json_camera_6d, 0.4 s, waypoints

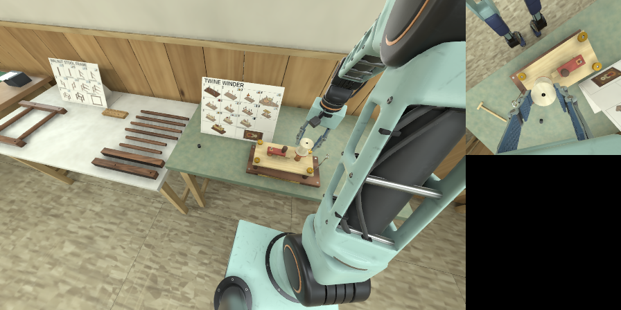R 301 -50 630, 0 57 82, -86 -42 29, 53. Base. Camera 692, 0 -57 -82
{"arm": {"position": [0.301, -0.050, 0.630], "rotation": [-0.513, 0.705, -0.490, -0.858, -0.422, 0.292], "gripper": 0.053}, "base": [0.000, 0.000, 0.000]}

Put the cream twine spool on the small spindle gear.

{"arm": {"position": [0.302, -0.036, 0.650], "rotation": [-0.507, 0.710, -0.488, -0.862, -0.418, 0.288], "gripper": 0.044}, "base": [0.000, 0.000, 0.000]}
